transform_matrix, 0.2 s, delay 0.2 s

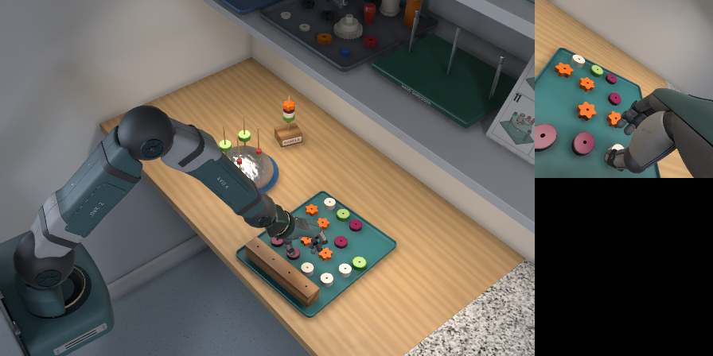R 616 -110 64, 4 6 -100, 95 -31 2, 36, tips 15 22 124, 21 72 126, 4 72 125. Camera -37 -920 1316, 40 59 -70, 82 -57 -1
matrix: 0.307 0.951 0.035 0.616 0.950 -0.308 0.057 -0.110 0.065 0.016 -0.998 0.064; gripper: 0.036; thumb: 0.015 0.022 0.124; index: 0.021 0.072 0.126; middle: 0.004 0.072 0.125

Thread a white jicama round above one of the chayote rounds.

matrix: 0.339 0.940 0.044 0.614 0.939 -0.341 0.051 -0.135 0.063 0.024 -0.998 0.046; thumb: 0.015 0.021 0.125; index: 0.021 0.072 0.125
